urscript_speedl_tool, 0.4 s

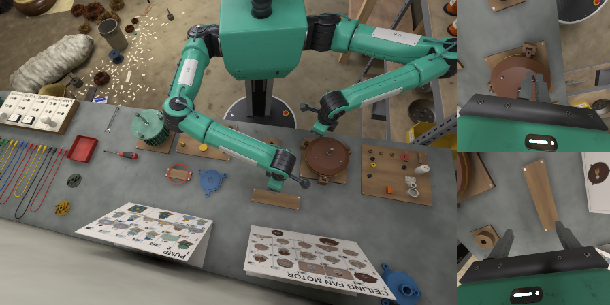R 88 876 230, 0 100 0, -38 0 -93, 80. L 277 878 433, 1 100 0, 61 0 79, 8. Base. Camera 1810, -11 92 38, 99 12 0

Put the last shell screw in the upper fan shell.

speedl(in_tool([0.000, 0.000, 0.000, 0.00, 0.00, 0.00]), a=5) # right
rq_move(69) # right
speedl(in_tool([0.062, -0.035, 0.120, 0.00, 0.01, 0.18]), a=5) # left
rq_move(255) # left
set_base([0.000, 0.000, 0.000])
